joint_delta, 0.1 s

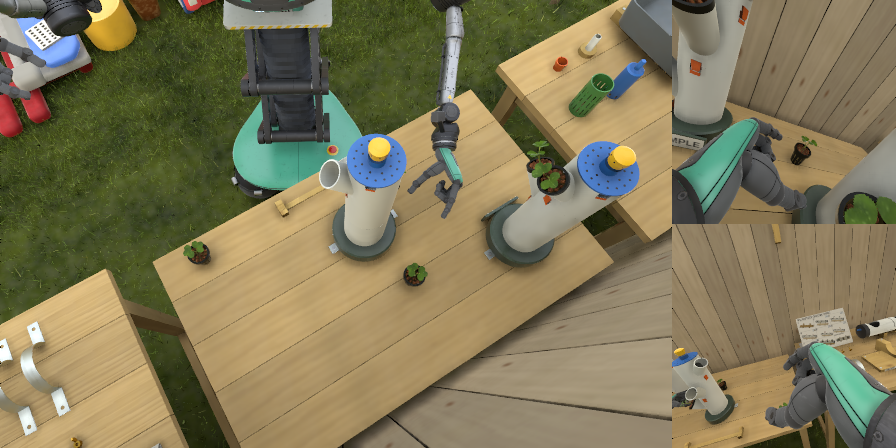R joints 32 59 29 99 102 -89 28, 447 -380 518, 12 78 -62, 98 0 19, 42, tips 15 8 125, 15 85 125, 6 44 74, -10 40 66, -22 39 60. L joints -11 52 -3 100 -26 -6 145, 538 370 129, 67 -60 -42, -70 -70 -12, 61, tips 15 5 124, 15 -99 125, 6 -43 74, -10 -40 66, -21 -39 60. Torso joints 246. Base. Camera 938 129 1138, -32 1 -95, 3 100 0

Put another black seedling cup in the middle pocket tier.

R500500501500500499500499t501500500i500501500m500500499r500500500l500500500 L723607252429642428476499t500500500m500500500r500500500l500500500 B500500500
